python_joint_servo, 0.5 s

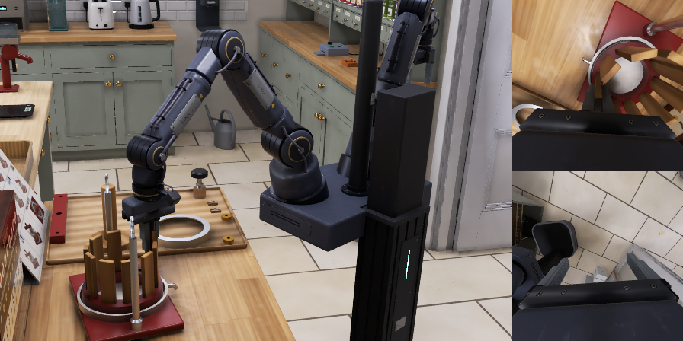R joints 51 -5 -13 90 -10 76 -63, 182 -566 1166, 0 0 -100, 0 -100 0, 110. L joints 77 19 -21 89 11 53 77, 39 658 993, 1 0 -100, 3 100 0, 9. Torso joints 590. Base. Camera -1118 1427 1704, 68 -64 -36, -68 -73 3
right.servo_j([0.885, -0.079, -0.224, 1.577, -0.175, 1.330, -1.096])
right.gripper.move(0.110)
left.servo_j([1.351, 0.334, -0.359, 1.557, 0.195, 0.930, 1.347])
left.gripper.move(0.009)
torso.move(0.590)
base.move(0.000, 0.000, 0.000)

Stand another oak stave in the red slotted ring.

left.servo_j([1.355, 0.358, -0.356, 1.569, 0.207, 0.895, 1.339])
left.gripper.move(0.000)
